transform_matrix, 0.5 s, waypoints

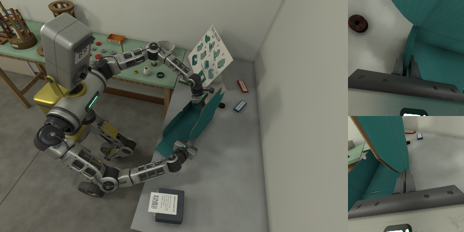R 606 57 54, 32 91 -26, 95 -33 2, 3. L 631 284 41, 46 -18 -87, -35 -94 1, 14. Base. Camera 571 -484 907, -10 61 -79, 97 24 7
right matrix: 0.068 0.945 0.319 0.606 0.256 -0.325 0.910 0.057 0.964 0.020 -0.264 0.054; gripper: 0.003
left matrix: 0.815 -0.346 0.464 0.631 -0.297 -0.938 -0.177 0.284 0.497 0.006 -0.868 0.041; gripper: 0.014
base: 0.000 0.000 0.000

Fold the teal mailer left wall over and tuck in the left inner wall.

right matrix: 0.063 0.956 0.286 0.602 0.259 -0.293 0.920 0.063 0.964 0.016 -0.267 0.054; gripper: 0.000
left matrix: 0.809 -0.356 0.468 0.644 -0.308 -0.935 -0.178 0.280 0.501 0.000 -0.865 0.036; gripper: 0.012
